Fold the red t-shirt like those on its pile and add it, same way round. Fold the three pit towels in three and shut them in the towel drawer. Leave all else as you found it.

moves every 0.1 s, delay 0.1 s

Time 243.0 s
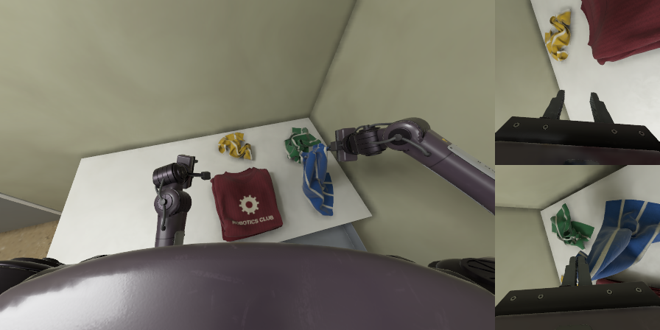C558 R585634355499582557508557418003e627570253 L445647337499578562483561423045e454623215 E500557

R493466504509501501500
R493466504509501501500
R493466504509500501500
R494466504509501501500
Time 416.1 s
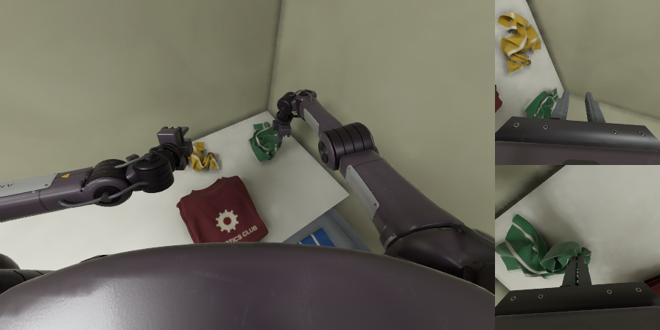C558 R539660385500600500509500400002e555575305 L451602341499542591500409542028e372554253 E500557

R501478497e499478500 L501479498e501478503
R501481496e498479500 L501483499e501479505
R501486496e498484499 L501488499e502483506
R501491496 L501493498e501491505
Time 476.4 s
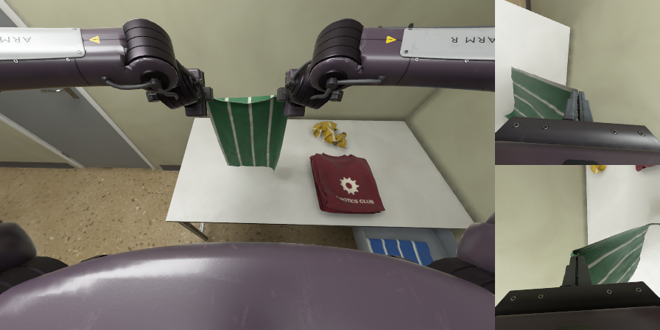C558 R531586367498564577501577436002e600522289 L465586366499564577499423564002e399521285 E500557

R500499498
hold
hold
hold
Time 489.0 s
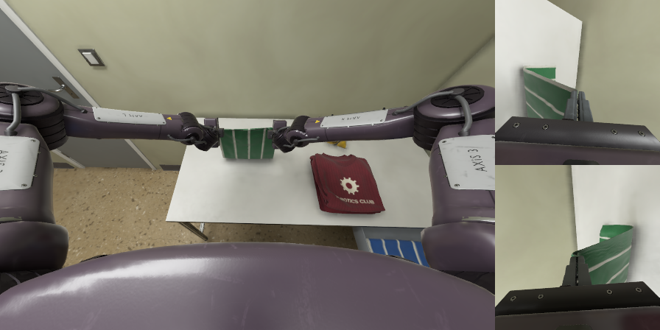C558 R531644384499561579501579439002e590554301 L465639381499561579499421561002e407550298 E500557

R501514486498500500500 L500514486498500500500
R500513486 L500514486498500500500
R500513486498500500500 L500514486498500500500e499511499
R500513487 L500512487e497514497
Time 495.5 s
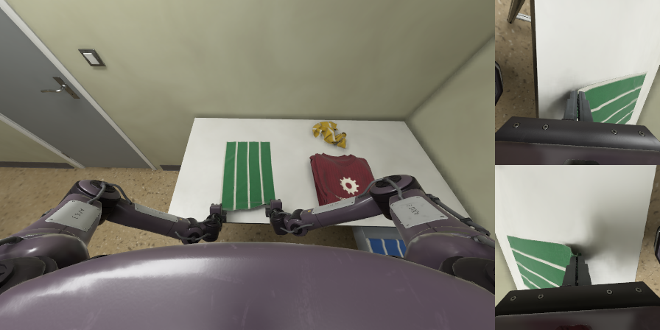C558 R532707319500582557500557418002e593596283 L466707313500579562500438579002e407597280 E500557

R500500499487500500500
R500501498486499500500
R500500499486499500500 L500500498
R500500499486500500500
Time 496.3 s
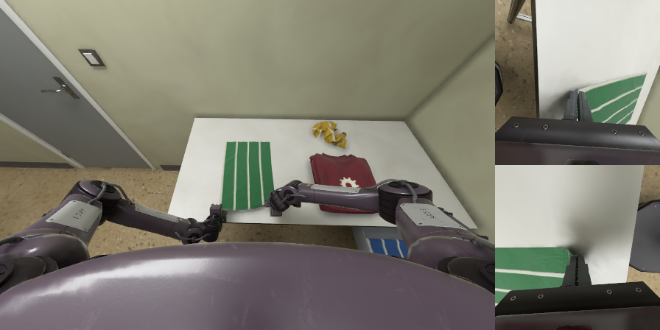C558 R532708318500597522501522403002e593597282 L466708313499579562500438579002e407597280 E500557

R500505499487500500500
R500503498492500500500
R500501498
hold
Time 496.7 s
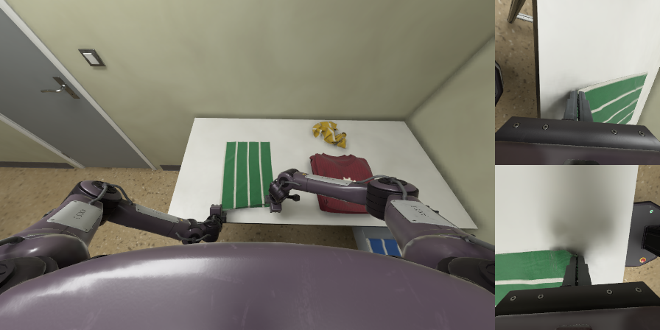C558 R532710318500600505501505400002e588599284 L466708313500579562499438579002e408597280 E500557

hold
hold
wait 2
R501503495501500500512 L500499496500500499511
R501504491501500500520 L500499492500500499520e496503494
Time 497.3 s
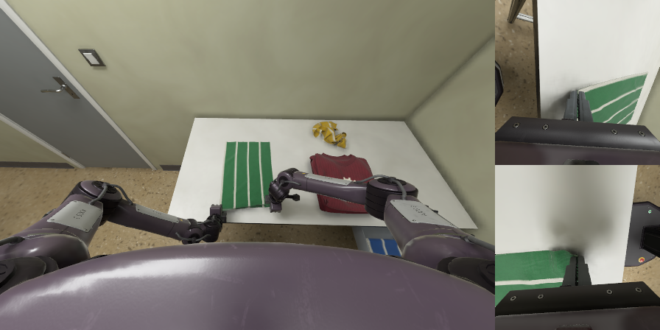C558 R532710318500600505501505400002e588599284 L466708312500579562499438579002e407597280 E500557

R501503490 L500499492e495504492
R501502491500500500526 L500499493500500500526e497503494
R501502493 L500498495e498501497
R501501494 L500500490499500501503
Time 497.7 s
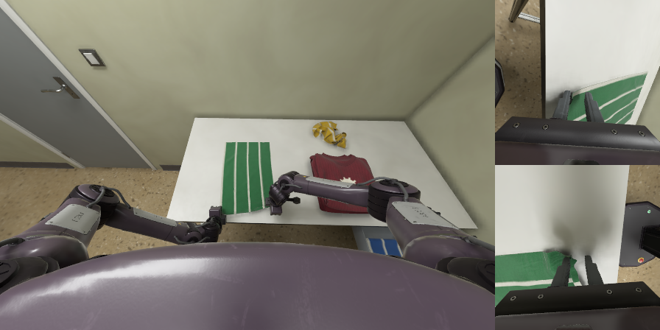C558 R532711315500600506501506400031e589599283 L466707311500578562499438578030e406599278 E500557

R501501493 L500500492
R501500493 L500500492e497503494
R500499492 L500499492e496503492
R500497492500500500503 L500497492e496502494
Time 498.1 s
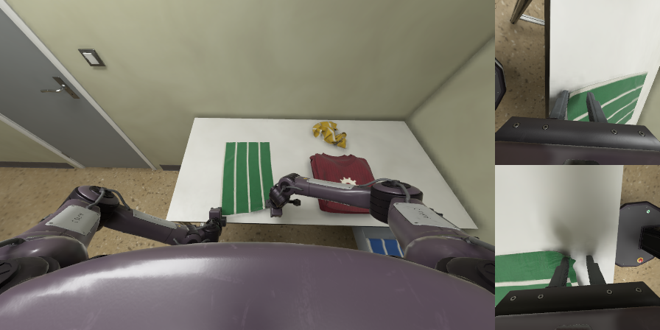C558 R532710313500600506501506400031e590599282 L466707308499579562499438579032e406599276 E500557

R500492493 L500494493
R500487494500500500505 L500491494499500500503
R501481497 L500486498494500500500
R500477501500500500507 L500481501489500500505
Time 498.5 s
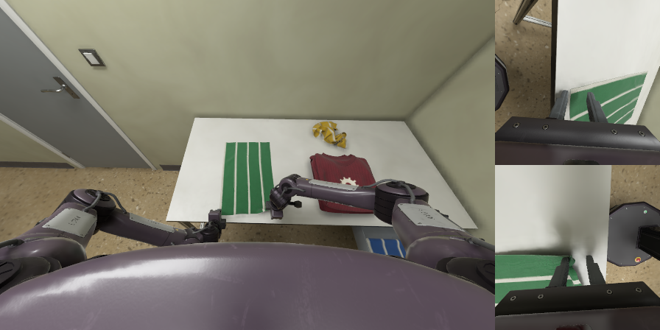C558 R532706310500600505501505400031e593597281 L466704305500580560499440580033e401598274 E500557

R500474507e503489508 L500476507487500499500
R500474512 L500476511487500499500
R500484509 L499484509492500500500
hold
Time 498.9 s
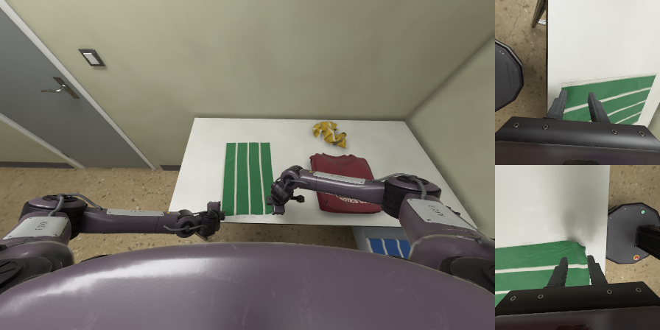C558 R532696314500600506501506400038e595593284 L466694309500589545499455589038e393594268 E500557

R500499499
hold
R500499499
hold
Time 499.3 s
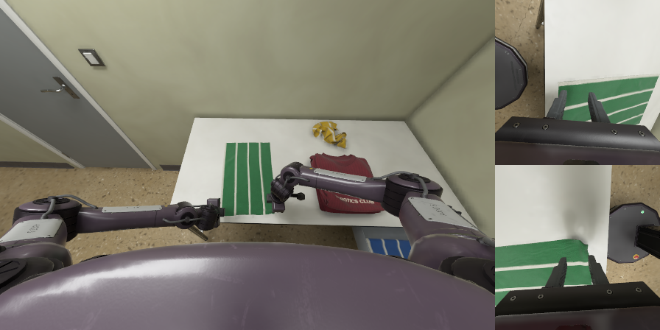C558 R532695314500600505501505400038e595593284 L466694309500590544499456590038e393594268 E500557

hold
hold
R500497507 L501498510496500500500
R501495514499500499500 L503496521492500500500
R501494517 L503495526490500500500
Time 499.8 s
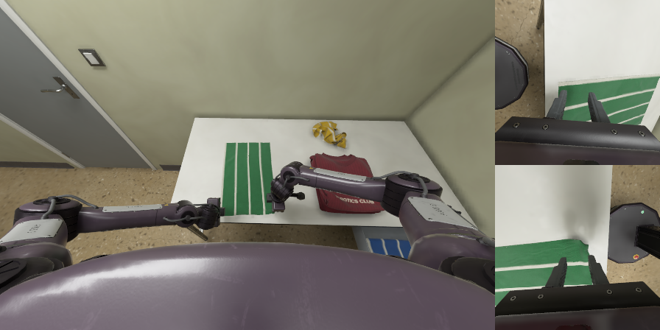C558 R532694316500600505501505400038e594593286 L466694313500592540499460592038e395596269 E500557

R501494517499500500500 L502495525490500501500
R501494517498500500500 L502495524490500501500
R501493517 L503495524491500500500e521502521
R501495519499500500500 L502496524491500500500
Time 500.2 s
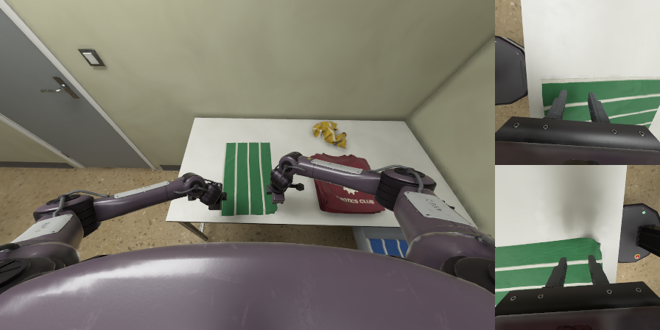C558 R532692323500600503501503400038e591592287 L467692322500596527499473596038e400598272 E500557

R500497522 L502497524490500501500
R501498526499500500500 L502499523490500501500
R501499527 L502499523490500500500
R501499527 L502500523490500500500
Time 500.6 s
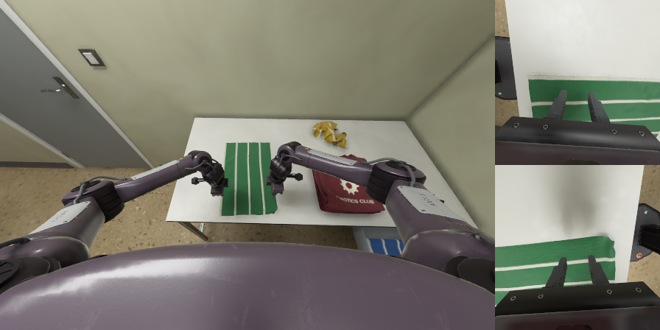C558 R532691335500600501501501400038e584590293 L468691334500599511499489599038e413598284 E500557

R501499524500500500500 L502499521491500500500
R500499514 L502498512495500500500
R500499504
hold
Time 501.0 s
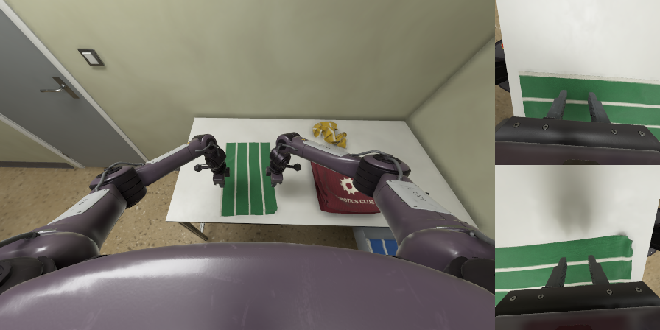C558 R532691343500600500501500400038e579589294 L469691341500600500499500600038e422596288 E500557

hold
L499500499500500500500
hold
hold
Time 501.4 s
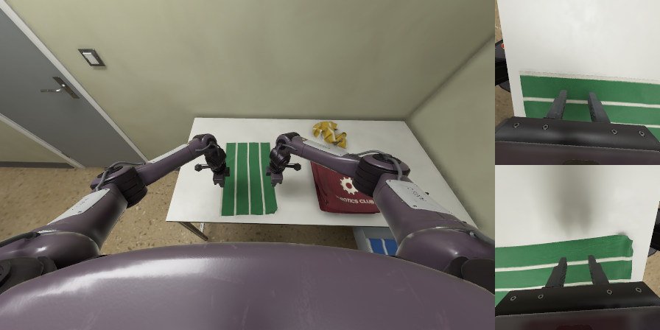C558 R532691343500600501501501400038e579589295 L468691342500600500499500600038e422596289 E500557

R500500500
hold
R500499498
L500499498
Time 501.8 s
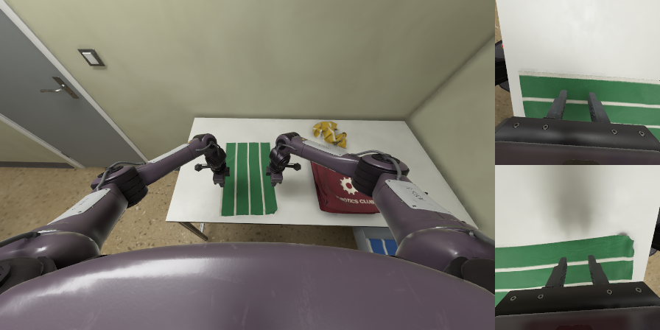C558 R532691343500600501501501400038e579589295 L468691342500600500499500600038e422596289 E500557

hold
R500501499 L500501499
R500508499e495506503 L500507499e504507502
R500516499e495515503 L500516498e504516502
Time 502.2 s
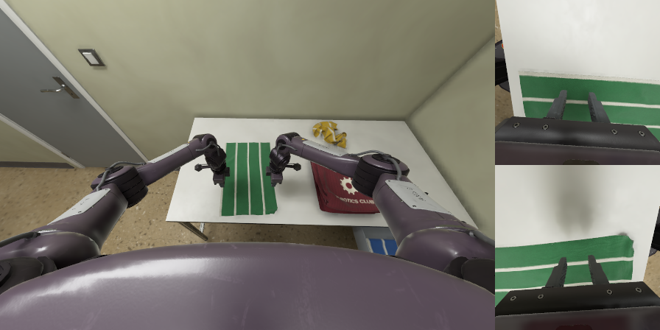C558 R532692343500600501501501400038e579590295 L468692342500600500499500600038e422597289 E500557

R500522499e495521502 L500522498e504521502
R500525499e494523501 L500525499e505522501
R500522499e495522501 L500522499e505521501
R500518498e496520501 L500518499e504519502
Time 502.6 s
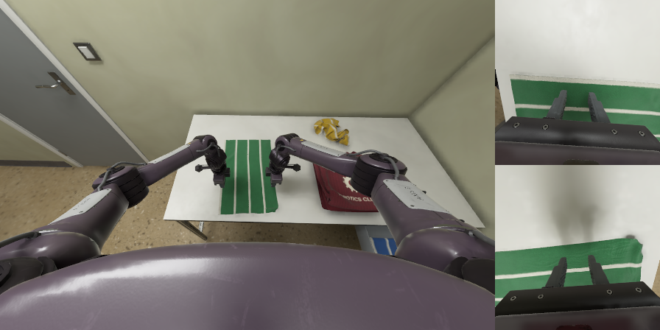C558 R532694343500600501501501400038e578591295 L468693342500600500499500600038e423598289 E500557

R500516498e497519501 L500516499e503518502
R501513498e499517502 L500513499e501517502
Re499511502 Le501511502
L500500499
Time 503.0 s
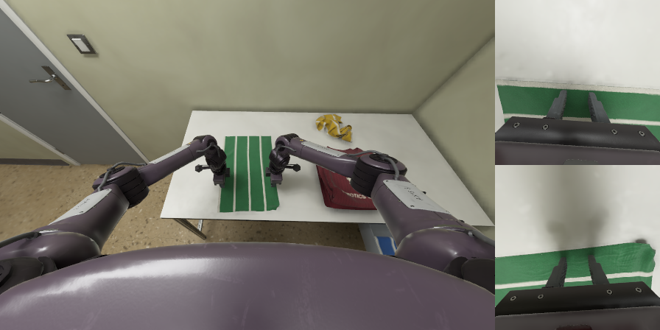C558 R532692343500600501501501400038e579589295 L469692342500600500499500600038e422596289 E500557

R500499499500500500500
hold
hold
hold
